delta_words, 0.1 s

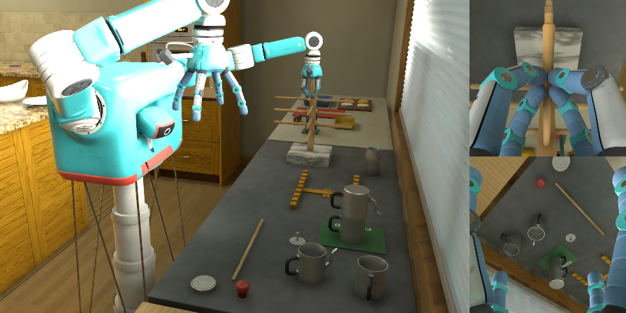R -52 201 878, 0 100 0, 28 0 96, 126, tips 0 -73 123, 72 0 123, 0 72 123, -72 0 123. L 306 353 1753, 0 100 -1, -87 0 -49, 8, tips 0 10 121, 11 0 122, 0 -11 122, -11 0 122. Base. Camera 664, 0 33 94, 100 0 0

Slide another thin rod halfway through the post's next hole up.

R right 0 L away 1 tipaway 0 close 8t500497498i493500497m500507496r507500496 B500500500
